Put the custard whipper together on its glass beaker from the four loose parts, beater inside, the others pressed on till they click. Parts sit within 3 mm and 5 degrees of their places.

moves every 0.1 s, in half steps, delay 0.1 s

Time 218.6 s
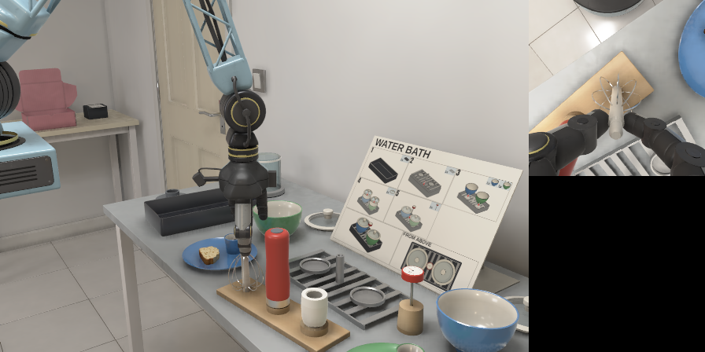C517 R484609503500600500507500600011t500481676i530621660m500515678r470621660e440434497

Rt500504499i500494505r500494505
Ri500494504r500494504
Ri500493505m500494498r500493505
Ri500497502r500497502
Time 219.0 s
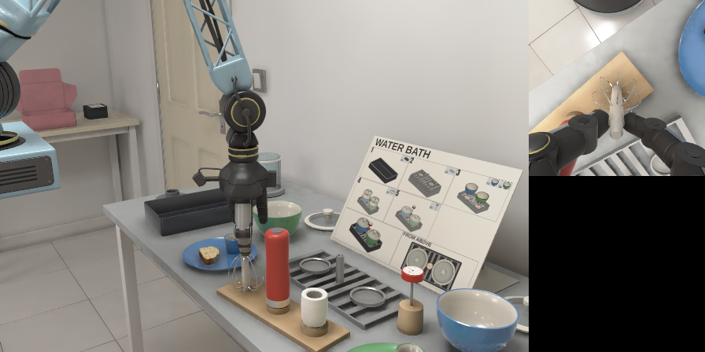C517 R484609503500600500507500600011t500481676i530611668m500515678r470611667e440433497

Ri500495503r500495503
R500490500
R500476500t500504499i500496503m500493498r500495503
R499450507i500495503r500495503
R499424516r500495503
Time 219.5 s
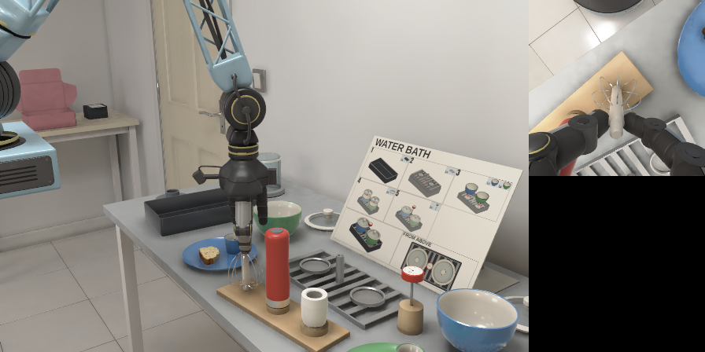C517 R484607503500600500506500600011t500481676i530608670m500515678r470608670e438432497

R504416543t500505498i500498501
R504428576i500498501m500493497r500497501
R507450604i500498501r500497501
R509466616
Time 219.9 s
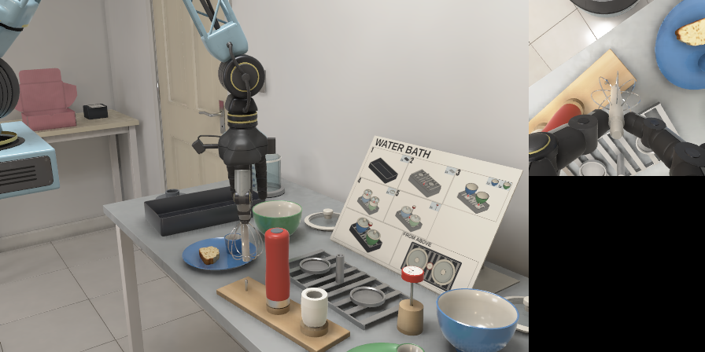C517 R485592511501600501507499600010t500481676i530604672m500515678r470603673e427424500

R508476619500498500500i500497501
R508482619
R506486620501496502500
R507488622
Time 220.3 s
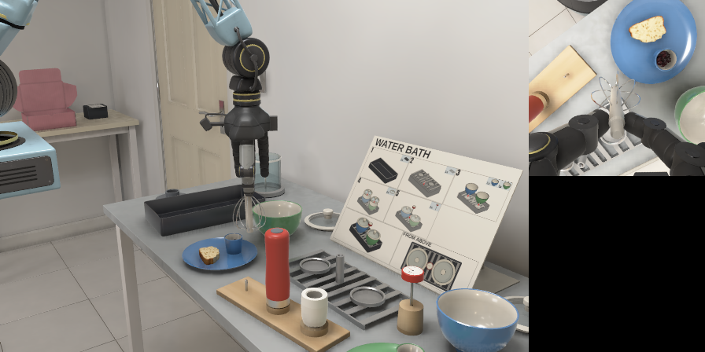C517 R487586538500600500506500600010t500482676i530600674m500515678r470600673e424423515

R509488621502498499500
R508488619502498499500
R506486620502496499500
R508488619
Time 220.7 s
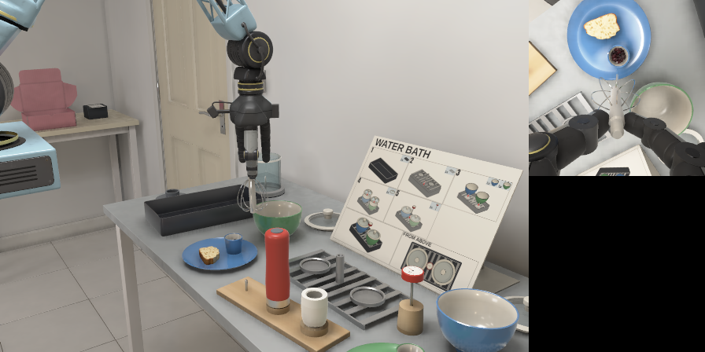C517 R489584563500600501504499600010t500482676i530600673m500515678r470600673e425426526

R509486621502498499500
R506486620502498499500
R506486620502496499500
R508488619
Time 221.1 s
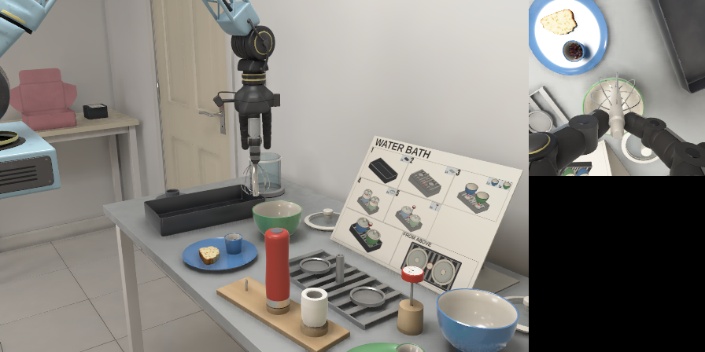C517 R491581587500600501502499600010t500482676i530600673m500515678r470600673e427430537

R509488621503498501500e505530560
R508488619503498501500
R506486620502496499500
R508488619
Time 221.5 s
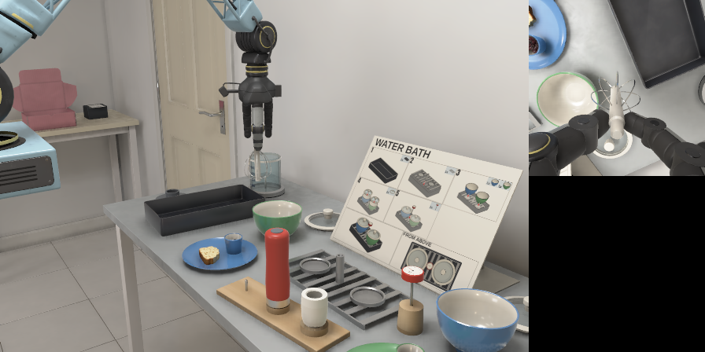C517 R492579612499600502500498600010t500482676i530600673m500515678r470600673e428437549

R509486621502498499500
R509486621504498498500
R506486620
R506488620502498499500
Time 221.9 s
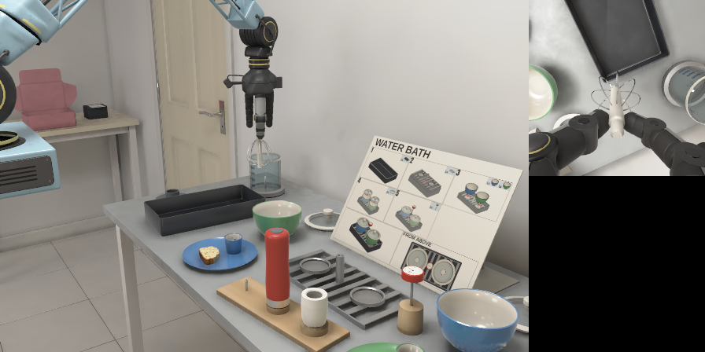C517 R494576636500600502498498600010t500482676i530600673m500515678r470600673e430447562

R507490622502496499500
R509490621
R508492614
R507496608
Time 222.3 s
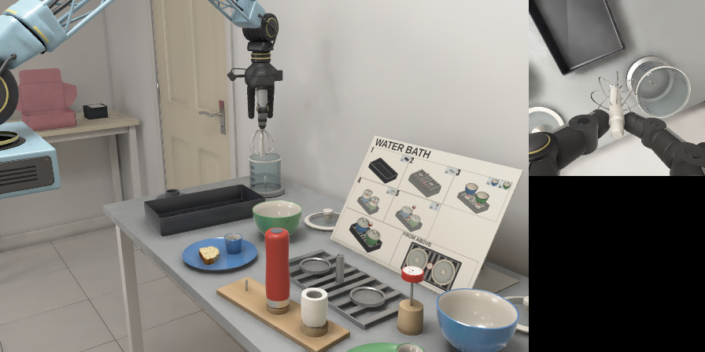C517 R496574658500600503497497600010t500482676i530600673m500515678r470600673e431457572

R505506587
R504514556
R502512526
R502504508
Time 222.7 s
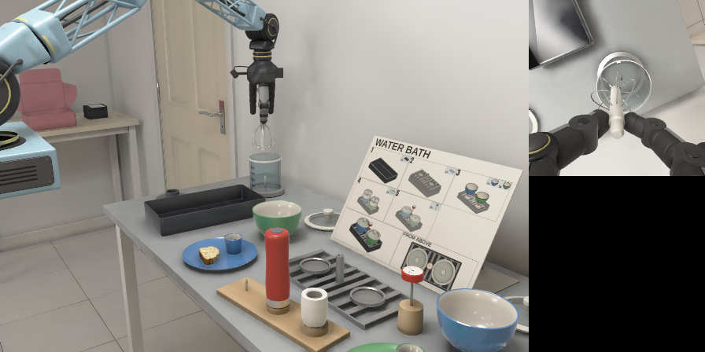C517 R497575676500600502497498600010t500482676i530600673m500515678r470600673e432472584

hold
hold
hold
R505514506
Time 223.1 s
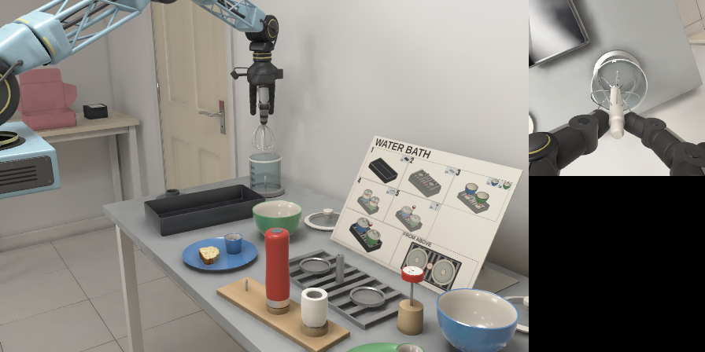C517 R497575677500600503497497600010t500482676i530600673m500515678r470600673e432473584

R508530512503500501500
R505554511
R503568505
R500576500
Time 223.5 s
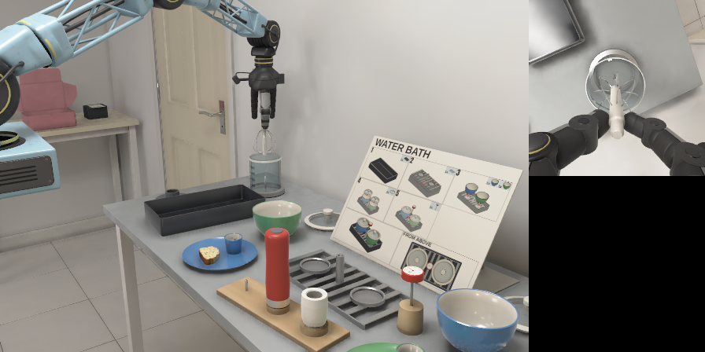C517 R498581679500600504497496600010t500482676i530600673m500515678r470600673e434478586

R500578500
R500566500
R499550498
R500534500
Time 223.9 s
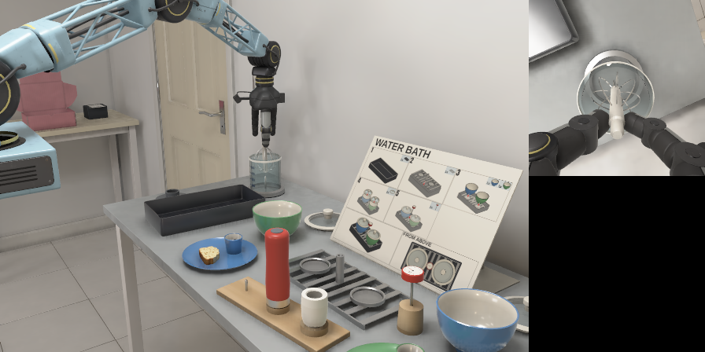C517 R498597679500600504497496600010t500482676i530600673m500515678r470600673e436486589

R499528498
R500526500
R500522500
R500522500
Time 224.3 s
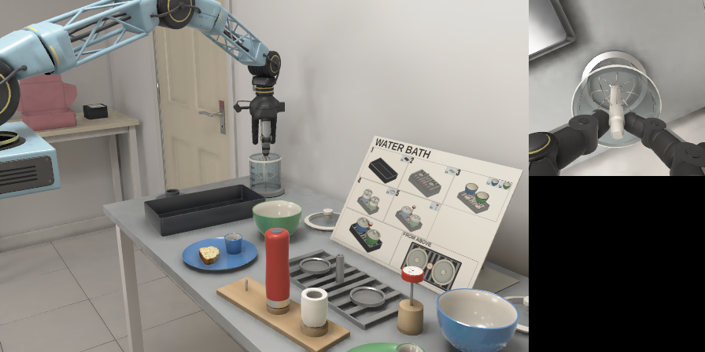C517 R498603679500600504497496600010t500482676i530600673m500515678r470600673e436488589

R500522500
R499524498
R499522498
hold
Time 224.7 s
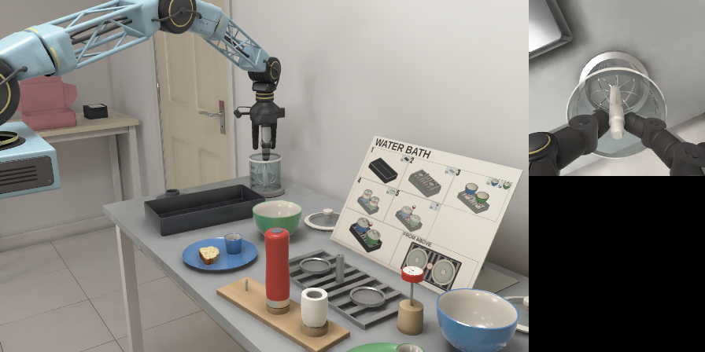C517 R498608679500600504497496600010t500482675i530600673m500515678r470600673e437492590

R500504500
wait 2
Rt500502500m500496499
Rt500499500m500499500
R500498500m500501500
hold
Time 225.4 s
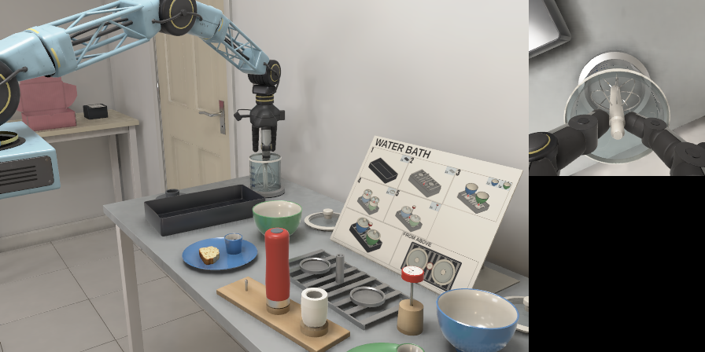C517 R498609679500600504497496600013t500481676i530600673m500517678r470600673e437492590

Rt500499500m500501500
R499498498t500499500m500501500
Rt500494500i500502499m500506500r500502499
Rt500492500i500513493m500509500r500512493
Ri500518489r500518489
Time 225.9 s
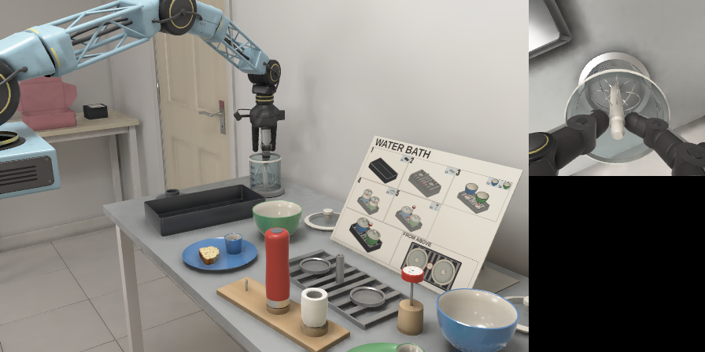C517 R498609679500600504497496600019t500478676i530601673m500520678r470601673e437492590

Rt500496500i500517488m500504500r500518488
Ri500512491r500513491
Ri500508493r500507494
R500492500t500497500m500503500r500504496
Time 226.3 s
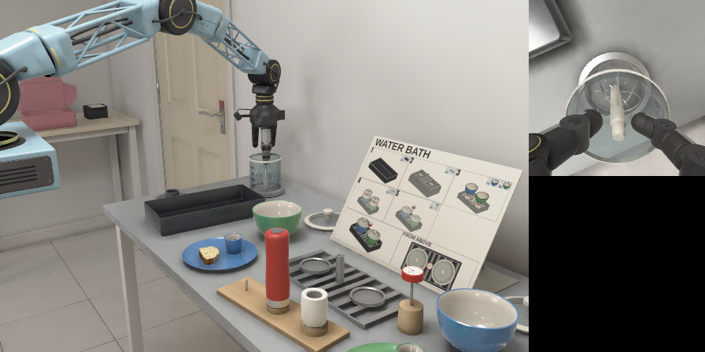C517 R498609679500600504497496600030t500473676i530621660m500526678r470622659e437492590

R500480500t500493500m500506500r500502498
R497456499t500490500i500505496m500509500r500503497
R489434496t500488500i500505496m500511500r500503497
R464438491t500488500m500512500r500505496
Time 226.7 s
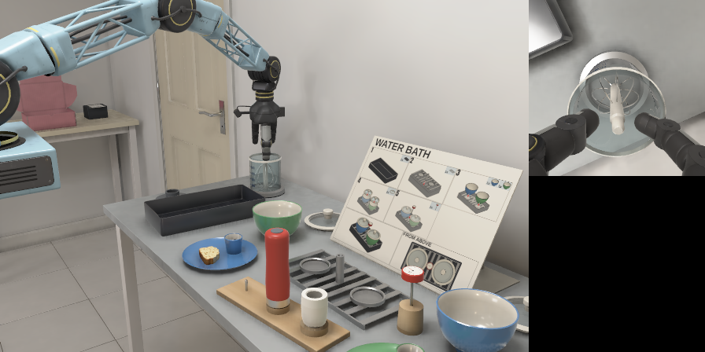C517 R498603679500600504497496600043t500466676i530621661m500532678r470620661e436486589

R427466483t500488500i500503497m500512500
R398500475498500501500t500491500m500509500r500505496
R390518472t500494500r500504496
R393528473496500502500r500502498
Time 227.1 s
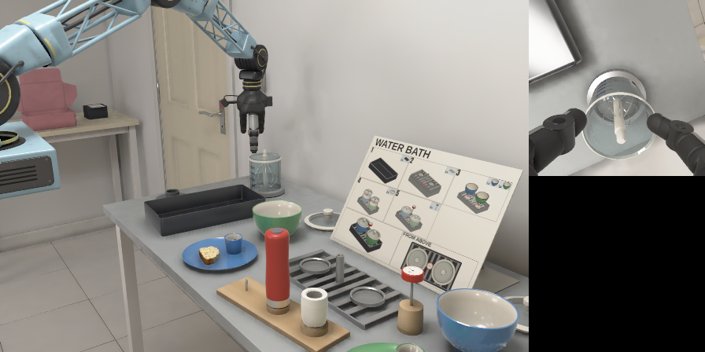C517 R482598675500600504497496600068t500454676i530625657m500545679r470623658e428470586

R395534474
R395536474496500500500
R394534472
R394534472
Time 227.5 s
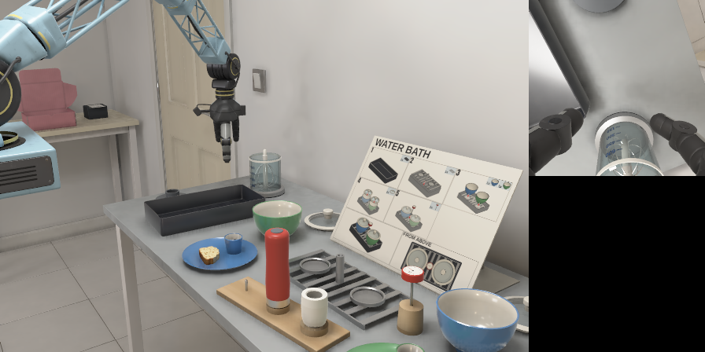C517 R464604671500600503497497600071t500452676i530625657m500546678r470625657e421464587

R395534474498500501500
R395538474
R396538476496500500500
R401540476
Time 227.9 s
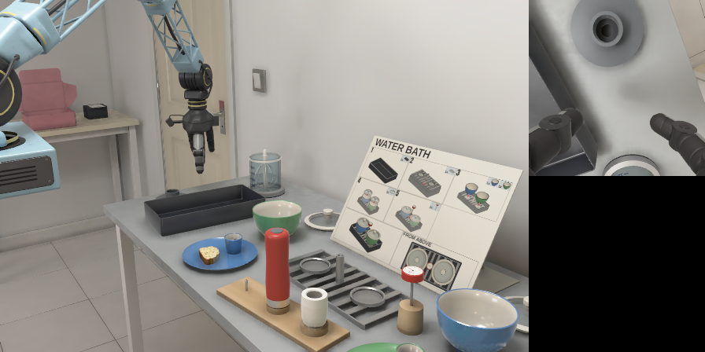C517 R440612665500600502497498600071t500452676i530625657m500546678r470625657e409458591

R409540479
R430538481
R456530488
R479520495
